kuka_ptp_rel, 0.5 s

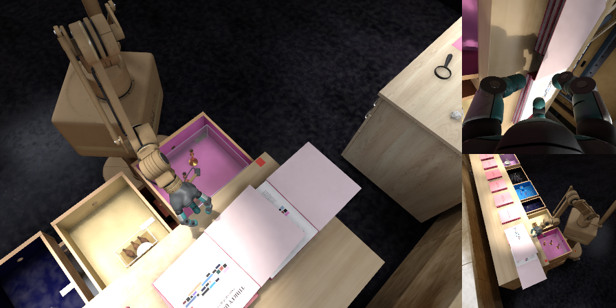R joints 58 43 160 22 45 -15, 405 -494 81, 60 -46 -66, 35 -59 73, 46, tips 0 -33 119, 29 17 120, -29 17 120. Torso joints 226. Camera 500 -816 1151, 0 45 -89, 100 4 2

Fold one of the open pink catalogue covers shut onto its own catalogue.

PTP_REL {A1 -0.59, A2 3.87, A3 1.02, A4 -0.56, A5 -0.19, A6 0.80}
GRIP(46.4)
